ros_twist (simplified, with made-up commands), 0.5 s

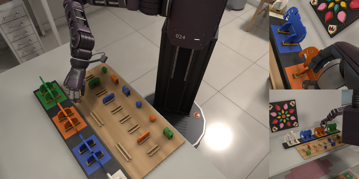R 416 -339 914, 13 -4 -99, 99 3 13, 22, tips 13 22 105, 19 57 105, 5 57 106, -8 34 55, -18 33 49. Base. Camera 791 -8 1536, -59 -19 -79, -29 96 -1

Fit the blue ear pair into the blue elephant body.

twist: {linear: {x: -0.061, y: 0.048, z: -0.033}, angular: {x: -0.16, y: -0.02, z: 0.65}}
gripper: {position: 0.022}
thumb: {thumb_x: 0.000, thumb_y: 0.000, thumb_z: 0.000}
index: {index_x: 0.000, index_y: 0.000, index_z: 0.000}
middle: {middle_x: 0.000, middle_y: 0.000, middle_z: 0.000}
ring: {ring_x: 0.000, ring_y: 0.000, ring_z: 0.000}
little: {little_x: 0.002, little_y: 0.000, little_z: 0.003}
cmd_vel: {linear: {x: 0.000, y: 0.000}, angular: {z: 0.000}}
